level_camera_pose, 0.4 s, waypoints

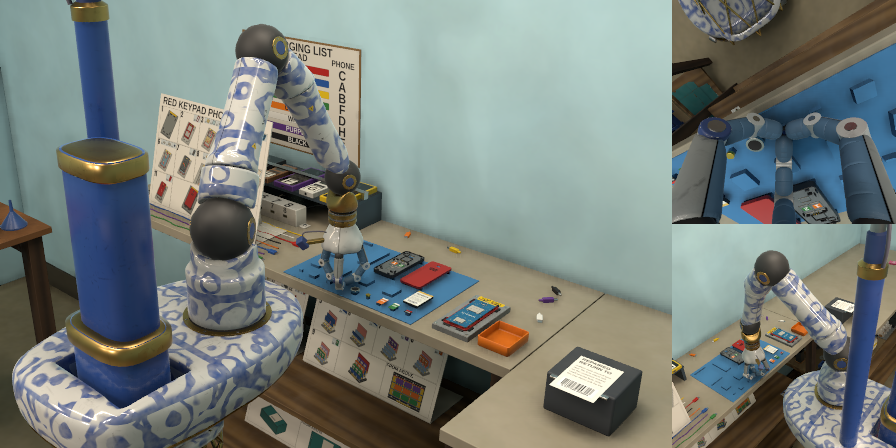R 14 830 1601, 0 100 0, 18 0 98, 6, tips 0 -11 133, 9 5 133, -10 6 133. Base. Camera 838, 0 39 92, 100 0 0
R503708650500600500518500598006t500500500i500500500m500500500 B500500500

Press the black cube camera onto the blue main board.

R503706650500600500518500598000t500501500i497498498m503498498
